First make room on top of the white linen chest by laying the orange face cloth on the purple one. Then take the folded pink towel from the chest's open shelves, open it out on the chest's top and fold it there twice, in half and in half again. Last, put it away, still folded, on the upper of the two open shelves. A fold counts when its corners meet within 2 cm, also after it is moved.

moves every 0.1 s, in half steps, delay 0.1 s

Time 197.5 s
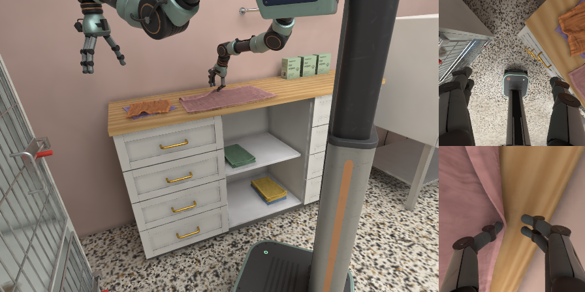C526 R484582615469588536437453562030t500476645i512523646m488523646e558515537 L404524465500600500541500591126t500575645i512426647m488426647e466492422

R443496473498490502500
R447496473500490502500
R449496473500490500500
R449496473500490500500
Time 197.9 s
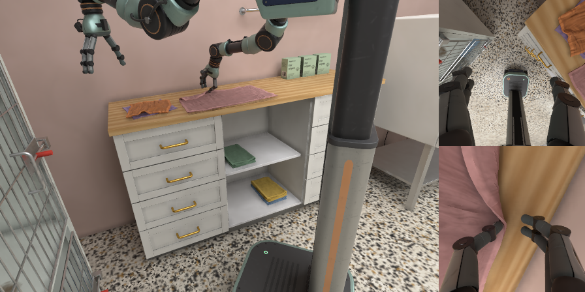C526 R472582609466588533433453557030t500476645i512523646m488523646e549515535 L404524465500600500541500591126t500575645i512426647m488426647e466493422

R459494477500492502500
R472496481
R486496488500498500500
hold
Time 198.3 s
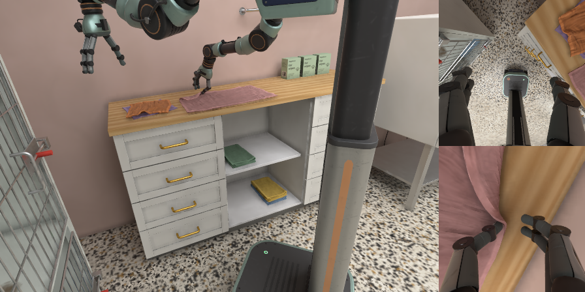C526 R466582606465588532431453555030t500476645i512523646m488523646e544514533 L404524465500600500541500591126t500575645i512426647m488426647e466493422

hold
hold
hold
R492494496502500504500
R478494494506500506500
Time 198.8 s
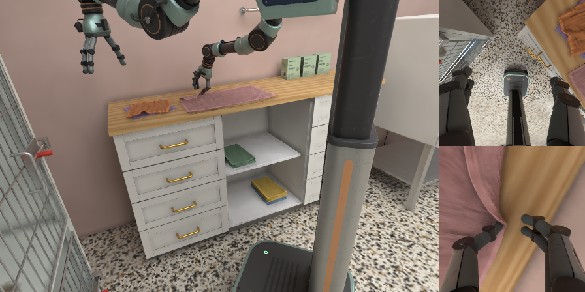C526 R466582606464588532432452555030t500476645i512523646m488523646e544514533 L404524465500600500541500591126t500575645i512426647m488426647e466493422

R464492489510500510500
R454492485514500514500
R450492483514500514500
R452492481512500514500
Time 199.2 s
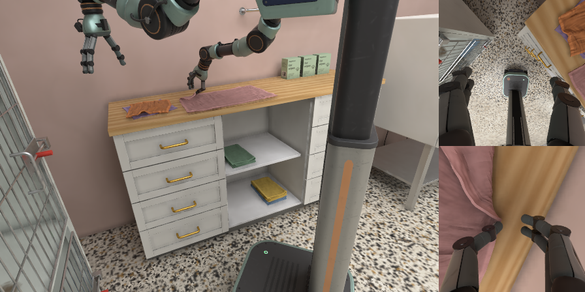C526 R456581604456581539436441550030t500476645i512523646m488523646e541516530 L404524465500600500541500591126t500575645i512426647m488426647e466493422

R454492479512500516500
R453494477512498518500
R452492479510498516500
R454492479508498516500
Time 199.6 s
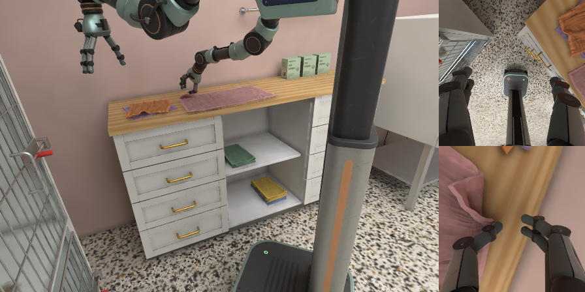C526 R445580601447572545444431545030t500476645i512523646m488523646e537517525 L404524465500600500541500591126t500575645i512426647m488426647e466493422

R453494477506498514500
R455492477504498512500
R463482477500498508500
R476474479496500504500
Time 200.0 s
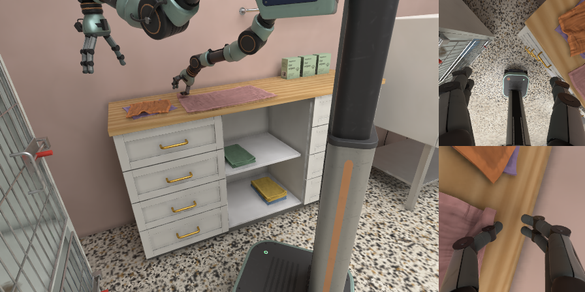C526 R436578596440566545449425542030t500476645i512523646m488523646e532516523 L404524465500600500541500591126t500575645i512426647m488426647e466493422

R494462480490504498500
R512454478484506490500
R527450475480508484500
R535452469476512479500
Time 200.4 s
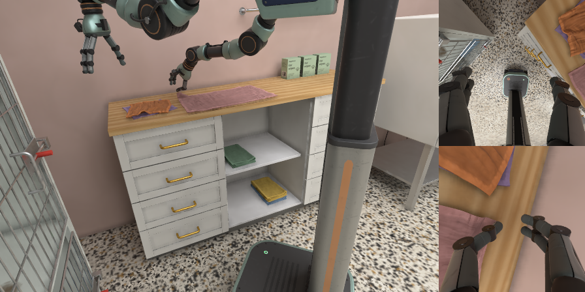C526 R437570592446574540447433552030t500476645i512523646m488523646e534518523 L404524465500600500541500591126t500575645i512426647m488426647e466493422

R541460465475516477500
R543464463474518479500
R547468459474518479500
R549476459476520479500
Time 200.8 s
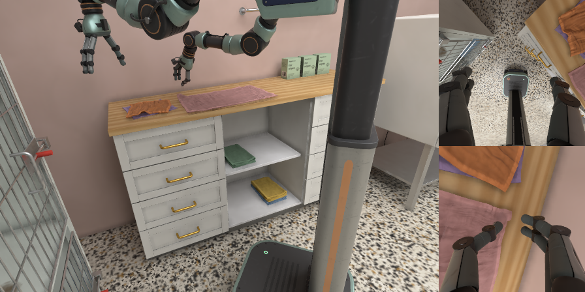C526 R446563584464588531446453570030t500476645i512523646m488523646e535518523 L404524465500600500541500591126t500575645i512426647m488426647e466493422

R549482461478520480500
R545488463480518482500
R533494471486512486500
R520496480492508492500
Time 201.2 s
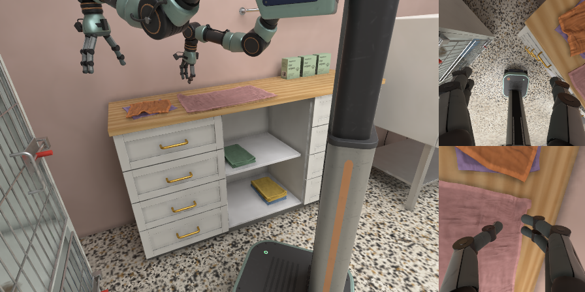C526 R456560577479595522450470581030t500476645i512523646m488523646e536518523 L404524465500600500541500591126t500575645i512426647m488426647e466493422

R510498490496504496500
hold
hold
hold
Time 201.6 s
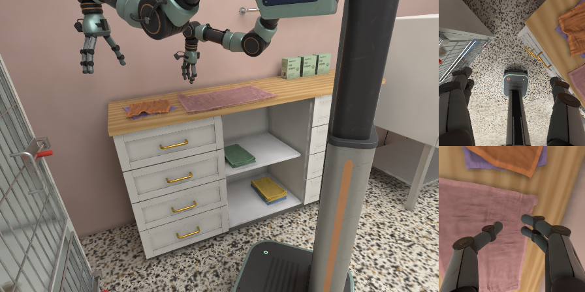C526 R457561576481596521451472583030t500476645i512523646m488523646e536518523 L404524465500600500541500591126t500575645i512426647m488426647e466493422

R500492498 L502494496
R500478496e494480500 L502480496e496478500
R502464496e494462500 L502464496e496462500
R502460498e494456500 L502458496e498454500
R504466496e494464500 L504468496e498464500
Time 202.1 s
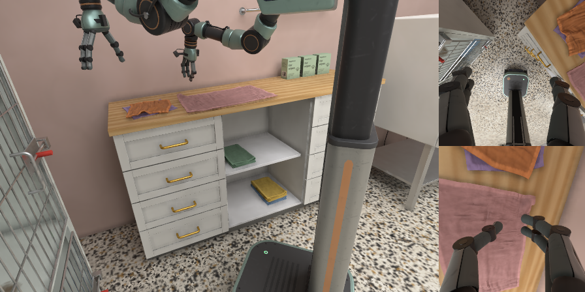C526 R457556576481596521451472583030t500476645i512523646m488523646e536512523 L404519465500600500541500591126t500575645i512426647m488426647e466487422

R502478496e494478500 L502480498e496476500
L502494498
hold
hold
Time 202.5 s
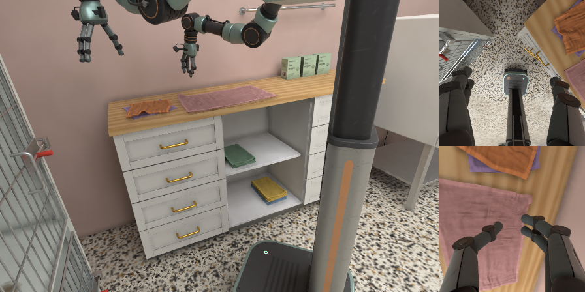C526 R457552576481596521451472583030t500476645i512523646m488523646e536510523 L404516465500600500541500591126t500575645i512426647m488426647e466484422

hold
R514498496t500498500i500502500m500503500
R530502495502502498500t500489500i500510500m500511500
R554510491502504494500t500484500i500516500m500516500
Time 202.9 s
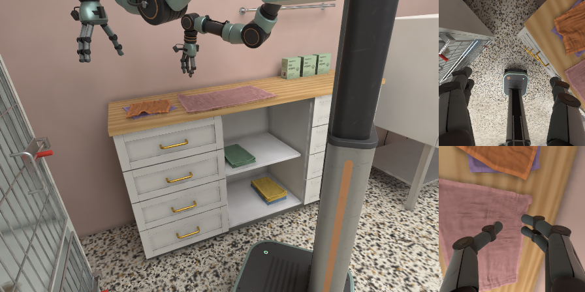C526 R458553576481596521451472583033t500474645i512525646m488525646e539511523 L404516465500600500541500591126t500575645i512426647m488426647e466484422

R574514490504506492500 L502498496
R590518488506506492500i500508500m500508500
R600522488506506492500t500497500
R602522486504506490500
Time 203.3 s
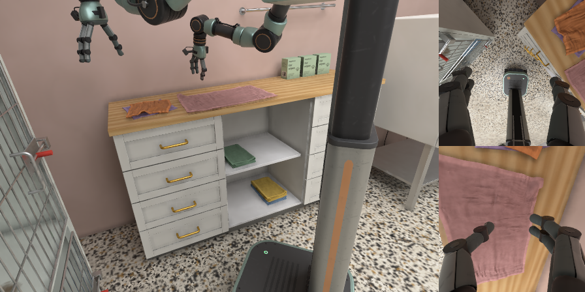C526 R475556574487596525453472584062t500460645i512539646m488539647e555516524 L404516465500600500541500591126t500575645i512426647m488426647e466484422

R604522486506506490500
R600522486506506490500
R598522486506508490500
R600520486506508490500
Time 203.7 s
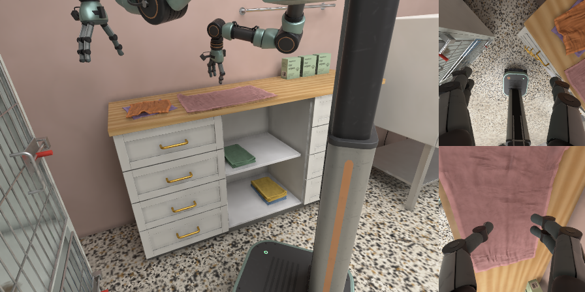C526 R500563571496595530456471585063t500459645i512539646m488540647e576516525 L404516465500600500541500591126t500575645i512426647m488426647e466484422

R602522486506506492500
R600522486506506492500
R602522486506508490500
R602520486506508490500
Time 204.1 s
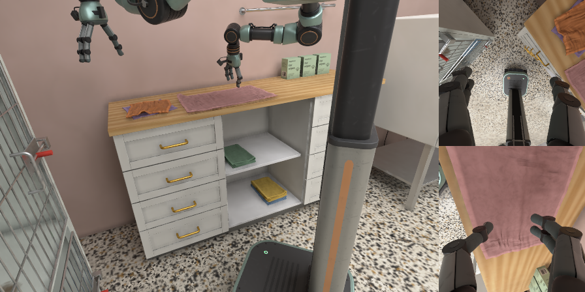C526 R522568569504594535458470586063t500459645i512539646m488540647e597507529 L404516465500600500541500591126t500575645i512426647m488426647e466484422

R600520488506506492500
R602522486506506492500
R600522486506506490500
R592520488506506492500
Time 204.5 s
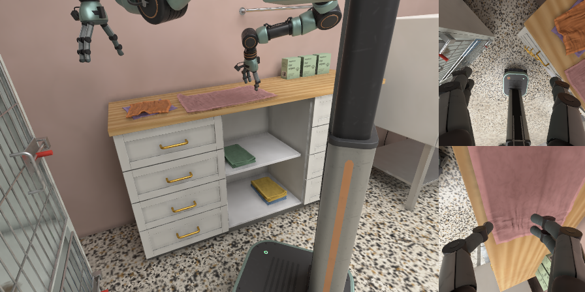C526 R544573567511591539460468586063t500459645i512539646m488540647e611492534 L404516465500600500541500591126t500575645i512426647m488426647e465484422

R582516490506506492500
R560510491
R538506493502502496500
R518502496
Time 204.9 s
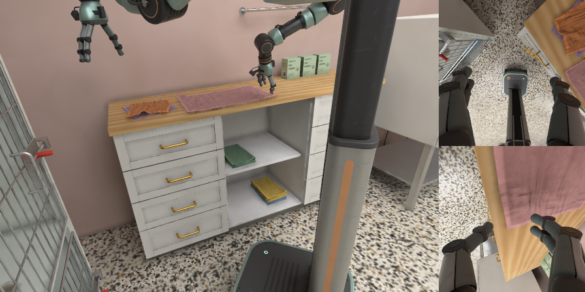C526 R557576566515590542461467586063t500459645i512539646m488540647e616482537 L404516465500600500541500591126t500575645i512426647m488426647e465484422

hold
hold
hold
R506502498496500502500
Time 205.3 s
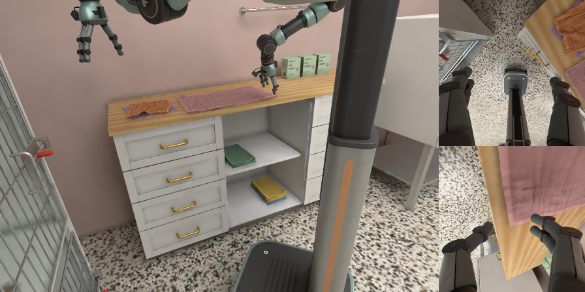C526 R558576566516589542461467586063t500459645i512539646m488540647e616481537 L404516465500600500541500591126t500575645i512426647m488426647e465484422

R512508502492500506500
R520518506486500510500
R524530509480498514500
R520536506478498515500
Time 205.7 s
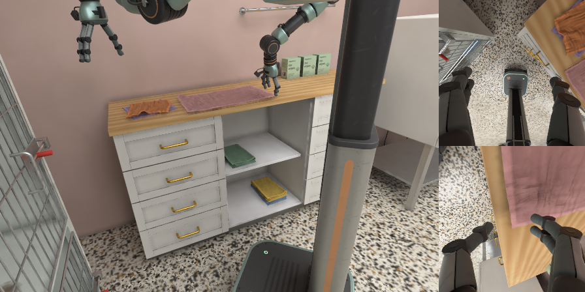C526 R561581567510594533462473589063t500459645i512539646m488540647e613470545 L404516465500600500541500591126t500575645i512426647m488426647e465484422

R512534504482500516500
R506528500488500512500
R504522496492498508500
R502510496
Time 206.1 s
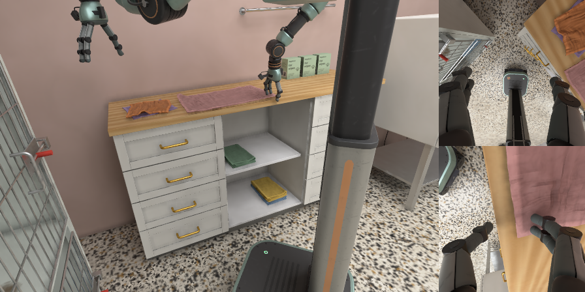C526 R563588568502597522464480591063t500459645i512539646m488540647e614472544 L404516465500600500541500591126t500575645i512426647m488426647e465484422

R502500498500500502500
hold
hold
R502498494502500500500t500504500i500496500m500496500
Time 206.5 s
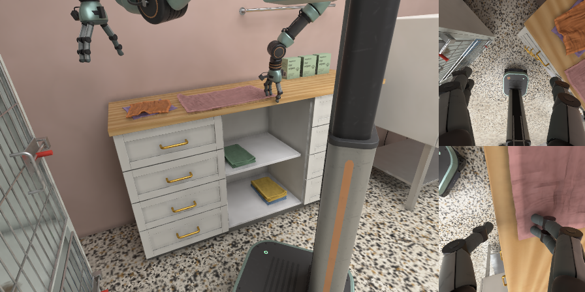C526 R562588568501597522464479591063t500459645i512540646m488540647e614472543 L404516465500600500541500591126t500575645i512426647m488426647e465484422

R504498492504500502500t500505500i500495500m500495500
R506500488506500502500t500505500m500495500
R504500488510500504500t500505500i500495500m500495500
R504500488512500504500t500505500i500495500m500495500
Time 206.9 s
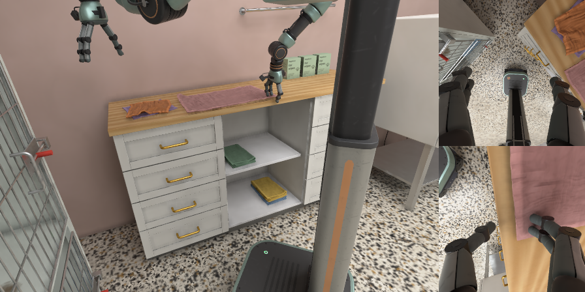C526 R563589566498596528465473590053t500466645i512536646m488534647e616473542 L404516465500600500541500591126t500575645i512426647m488426647e465484422

R506500488514498504500t500505500i500495500m500495500
R504500488516498506500t500505500i500495500m500495500
R504500488518500506500t500505500i500495500m500495500
R504500488518500506500t500505500i500495500m500495500
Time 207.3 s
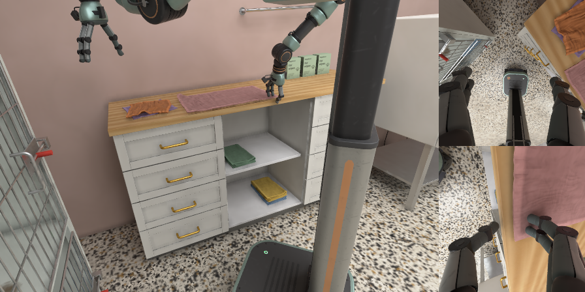C526 R564589565495592538465463586043t500471645i512532647m488530647e621477535 L404516465500600500541500591126t500575645i512426647m488426647e465484422

R504500488518500506500t500505500i500495500m500495500
R506500488520498506500t500505500i500495500m500495500
R504500488520498508500t500505500i500495500m500495500
R504500488516500506500t500505500i500495500m500495500
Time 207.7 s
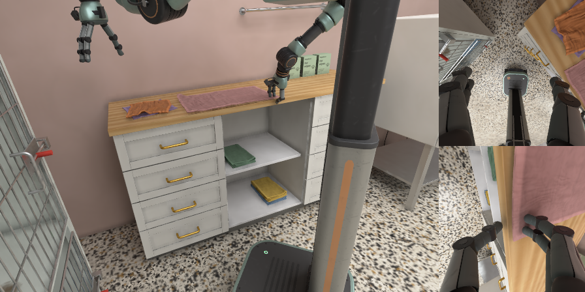C526 R564590562489585551467448579030t500478645i512526647m488523647e626483525 L404516465500600500541500591126t500575645i512426647m488426647e465484422

R504498488516500506500t500505500i500495500m500495500
R504496490514498504500t500505500i500495500m500495500
R504496490512500504500t500505500i500495500m500494500
R504496492508500502500t500505500i500495500m500495500
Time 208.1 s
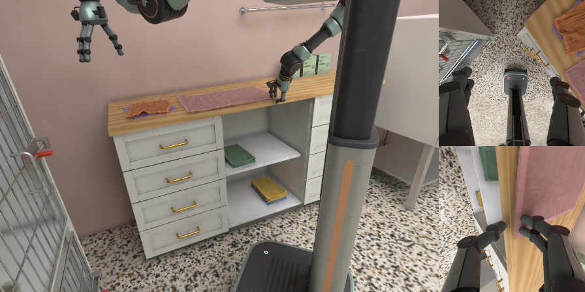C526 R565589561486580558469441574019t500483645i512521647m488518647e629487517 L404516465500600500541500591126t500575645i512426647m488426647e465484422

R504496492506500502500t500505500i500495500m500494500
R504496492t500505500i500495500m500494500
R502494492t500505500i500495500m500494500
R502494492t500505500i500495500m500494500
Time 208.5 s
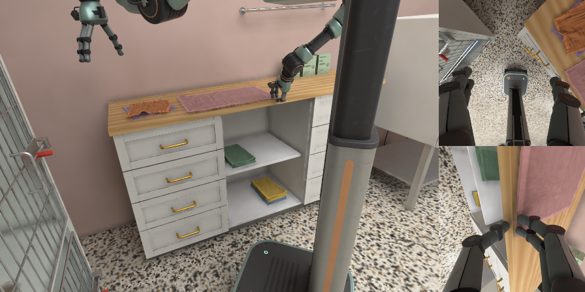C526 R565588560486578560469439573006t500490645i512515647m488511647e630487515 L404516465500600500541500591126t500575645i512426647m488426647e465484422

R502494494t500505500i500495500m500494499
R502494494t500505500i500495500m500494499
R502496496t500505500i500494500m500494500
Rt500505500i500494500m500495500
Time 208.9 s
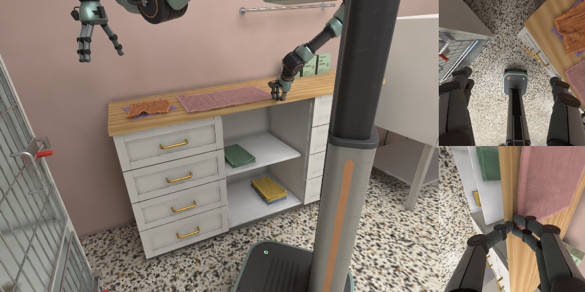C526 R566588559486578560469439573000t500495646i512510647m488506647e630486515 L404516465500600500541500591126t500575645i512426647m488426647e465484422

R502496498i500494500m500494500
R500490500502500498500i500494499m500495499
R498482506506502496500i500493499
R496470512512504492500t500507497i500496498m500494497
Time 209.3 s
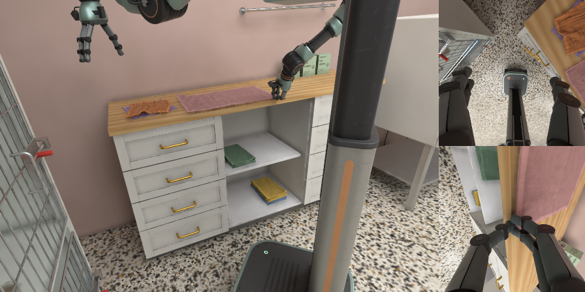C526 R566586560487578562469438572000t500496647i512505647m488504648e630486516 L404516465500600500541500591126t500575645i512426647m488426647e465484422

R494460514516504490500t500516492i500490495m500487494
R496466512514504492500t500499499i500500499m500500499
R498476508510502494500m500501499
R500488504
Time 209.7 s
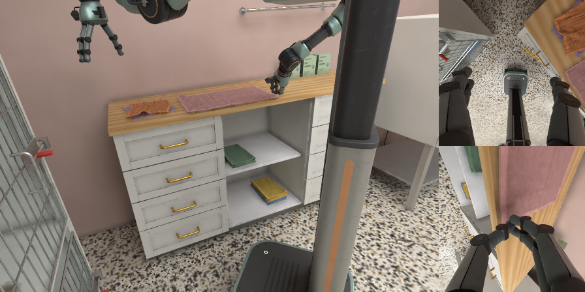C526 R565580563493572569467433566000t500495646i512505647m488504647e630486516 L404516465500600500541500591126t500575645i512426647m488426647e465484422

R500494500
Rt500501499i500498499m500499499
Rt500502499
Rm500498499
Rt500502499
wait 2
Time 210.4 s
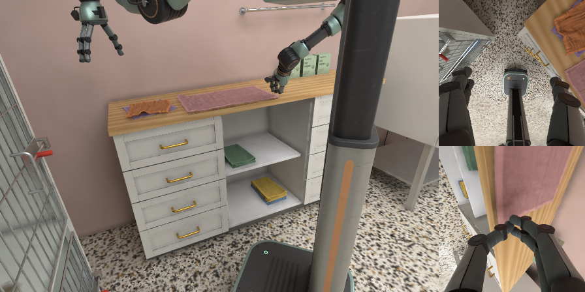C526 R565579564493572569466433566000t500495645i512504646m488504646e629486517 L404516465500600500541500591126t500575645i512426647m488426647e465484422

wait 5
R500498498498502500500
R500498498494502498500t500498500i500502500m500502500
R498496500488500496500t500488501i500512501m500512501
R498498502482502494500t500480500i500517500m500521500
R496500504476502491500t500479500i500521500m500521500
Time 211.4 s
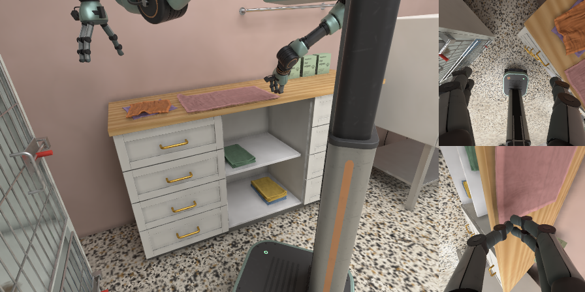C526 R564579564495576565466438571005t500488646i512510647m488510647e627482524 L404516465500600500541500591126t500575645i512426647m488426647e465484422

R496500504474502491500
R498502504474504491500
R498506502474504489500
R498508500474502491500
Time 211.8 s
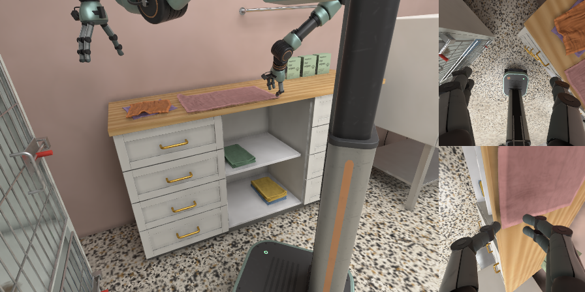C526 R564581565502587549464455581039t500471646i512527647m488527647e619474538 L404516465500600500541500591126t500575645i512426647m488426647e465484422

R500512500474502493500
R502518500476500499500
R502522498478500508500
R504524496484498514500
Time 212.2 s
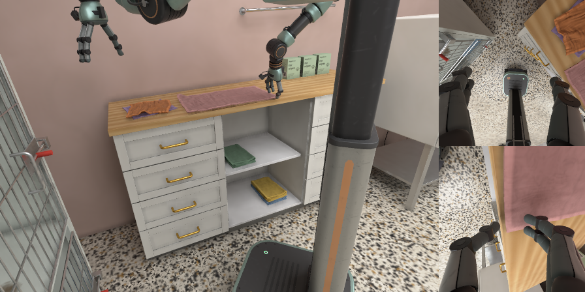C526 R563585565505594533463471588040t500471646i512528647m488528647e615471543 L404516465500600500541500591126t500575645i512426647m488426647e465484422

R504522494494498514500
R506514488508498512500
R508506482518498512500
R508506480524498513500
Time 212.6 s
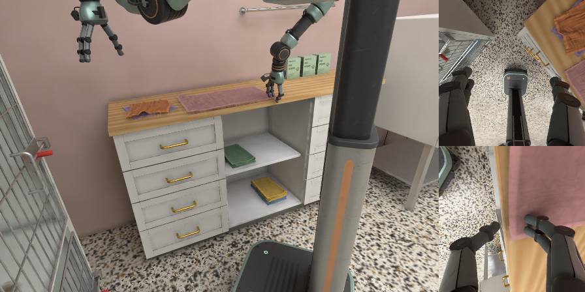C526 R564589564495595532465469588041t500471646i512530646m488528647e619474538 L404516465500600500541500591126t500575645i512426647m488426647e465484422

R508504482526500513500i500497500
R508504482526500513500m500499500
R508506482526498515500i500497500
R506506482524498515500
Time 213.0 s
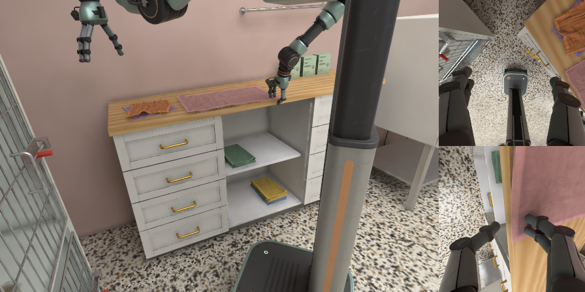C526 R565590561486586548468450580041t500471646i512529647m488528647e628482523 L404516465500600500541500591126t500575645i512426647m488426647e465484422

R506506482524498513500
R506504484524498513500i500497500
R506504486520498512500
R504502490514498508500
